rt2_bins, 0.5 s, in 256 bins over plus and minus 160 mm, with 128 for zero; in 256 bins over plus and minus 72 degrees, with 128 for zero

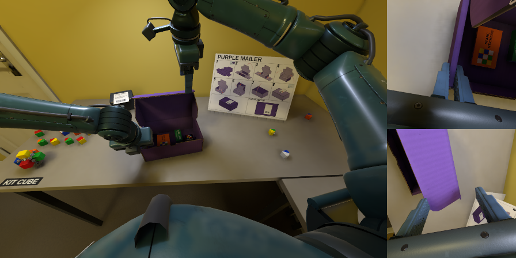R 516 -83 272, 28 -1 -96, 96 2 28, 76. L 444 102 70, 43 0 -90, -1 -100 0, 9. Base. Head -13 43. Camera 109 -18 444, 71 -16 -69, -22 -98 0

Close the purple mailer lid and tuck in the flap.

0 132 128 78 128 154 128 79 128 128 128 128 128 128 255 128 128 128 128 128
